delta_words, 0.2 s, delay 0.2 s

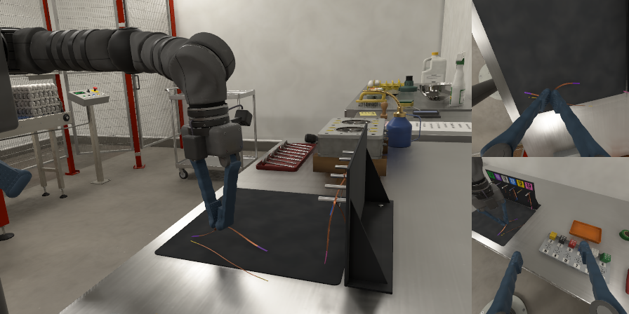R -245 107 336, 76 65 2, 17 -17 -97, 124. L -38 253 576, 5 100 0, 70 -4 -72, 0. Camera 299, -1 25 97, 100 5 0

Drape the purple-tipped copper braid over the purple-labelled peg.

R right 0 L right 20 up 49 away 18 cw 17 tipright 10
